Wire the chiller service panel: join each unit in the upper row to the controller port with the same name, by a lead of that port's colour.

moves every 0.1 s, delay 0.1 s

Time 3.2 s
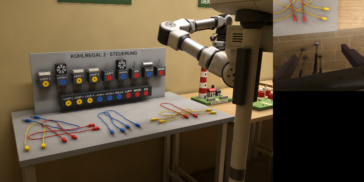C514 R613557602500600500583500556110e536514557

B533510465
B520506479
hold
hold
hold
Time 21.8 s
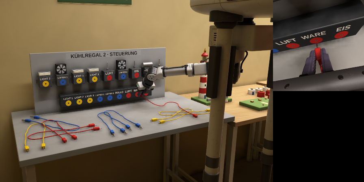C514 R507616677469571563590500544014e606560601

R496500507
R498500504
hold
hold
R497501505
R495501509501500500500
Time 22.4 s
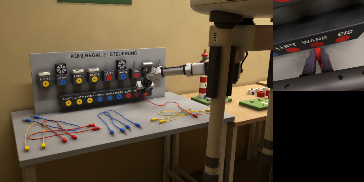C514 R505616679469571563590500544014e603560601

R494502512503500501500
R494503512
R495503511503499502500
hold
R499501503500500500500
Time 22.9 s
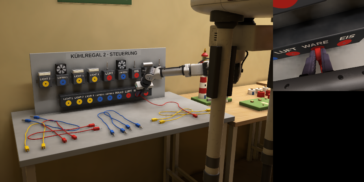C514 R504616681469570564590499544014e601561601

R501500498498500499500
R501500497e502496500
Re501496500
hold
hold
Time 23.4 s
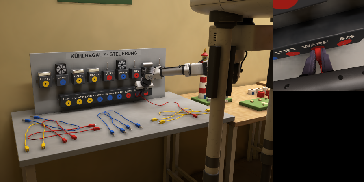C514 R504616681469571563590499544014e601560602

R501500498499500500514
hold
hold
hold
hold
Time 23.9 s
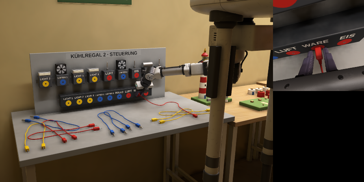C514 R504616681469571563590500545028e601560601

hold
R501499499
R504491492
R508483484
R512479476
R516481470498500499500e525486496
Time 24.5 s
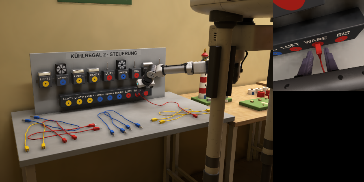C514 R507611676469571563590500544028e605558601

R520485462496498498500e529485494
R524489456496495498500e534486491
R527494458496487499500e544490485
R528497465497479499500e547490481
R525499474498473499500
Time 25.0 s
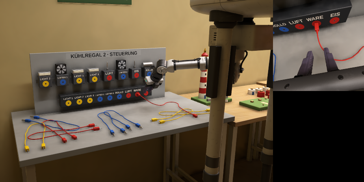C514 R520605655461576553581500559028e628551594

R522501481498471499500
R520500487499471500500
R519500489500471501500
R519500490500471501500
R519501490500471501500
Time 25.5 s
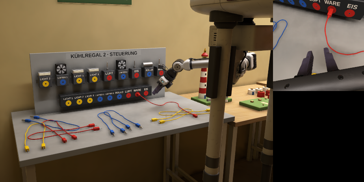C514 R531605647442577526541500591028e643551586

R519501489500471501500e510520491
R519501489500471500500
R519500489500471501500
R519500489500471501500
R520501489501471501500e494510503
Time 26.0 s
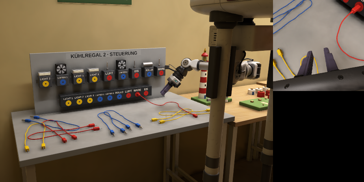C514 R541606642436576496495501600028e645560583

R520501489501471500500e491504506
R520501489500472500500e489501508
R520501489500472500500e488499509
R521501490501471500500e487497510
R520501490501471500500e486496510
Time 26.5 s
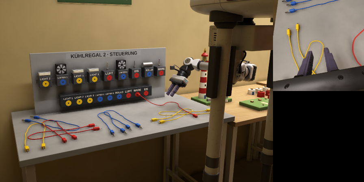C514 R552606636446576465446500584028e641563586

R520502490500472500500
R521502490500472500500
R521502490500471500500e486495509
R521501490500471500500e488485509
R520501489500472500500e489478509
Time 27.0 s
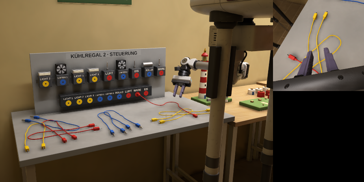C514 R563607630474576441409500541028e633560591

R521501490500472500500e490472508
R521501490500472500500e490470507
R521502490500472500500
R521502489500472500500e493469502
R521506487500472500500e492465502
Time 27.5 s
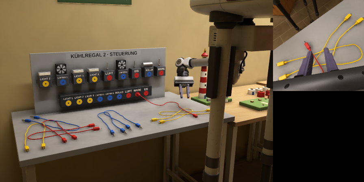C514 R574608624506576436400500490028e628546594

R521507487500475500500e498476499
R518513485500479501500e505494497
R513516487500488501500
R507516489500496500500
R503510493
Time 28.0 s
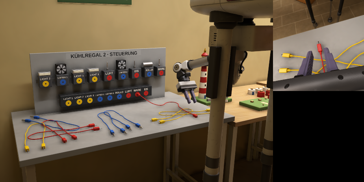C514 R582614618525577441408500461028e629540593

R501504497
R500500500
hold
R500501499
R502510493
R505519487500499500500
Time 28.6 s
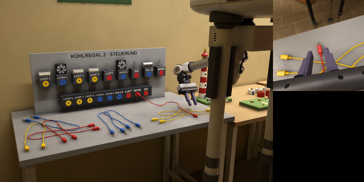C514 R583617616525576440408500461028e631543593

R506524486e508508496
R505525488e506509497
R503523493e501510500
R500519497
R499512500
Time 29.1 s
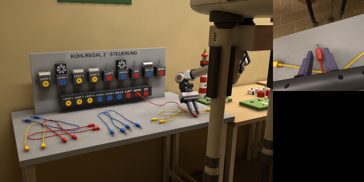C514 R585628611526576441408500461028e633547592

hold
hold
R500499500500500500472
hold
R500500500
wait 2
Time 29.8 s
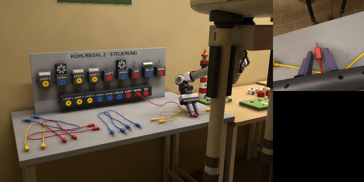C514 R585630611526576441408500461028e633549592

hold
hold
hold
R500487500
R500473501500502500500
R498465507500510500500e507481495
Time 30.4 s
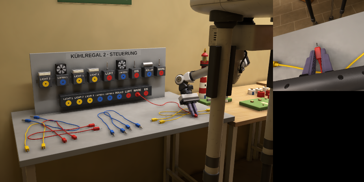C514 R585628611526576440408500460014e633548592

R495464512500518500500e504483497
R493468516499524499500e505488496
R492475518499527499500e505493496
R491478519499528500500e506496496
R491479520499529500500e508495494
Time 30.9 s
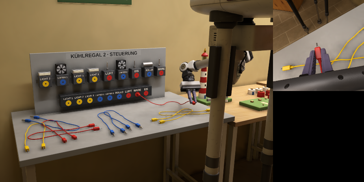C514 R582610618502576435400500498014e637540589

R491480520499529500500e508494494
R491481520499529500500
R491483521499528500500
R491485521500528500500e510496493
R490486522500529500500e510492492
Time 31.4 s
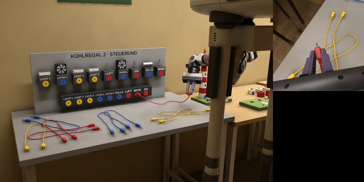C514 R578601628471575441410500544014e640539587

R490487522500529500500e514499489
R490488522499529500500e514508491
R490489523499528500500e514510490
R490490524500528500500e514509489
R490491524500529500500e513503489
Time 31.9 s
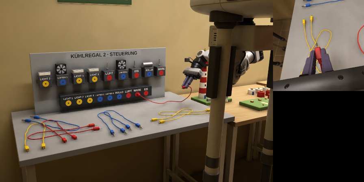C514 R572593641443575466449500586014e648540581

R490492523500529501500e511495490
R490492524500529501500e509488490
R490493524500529500500e506485492
R491494524500529500500e504483493
R491494525500529500500e500479495
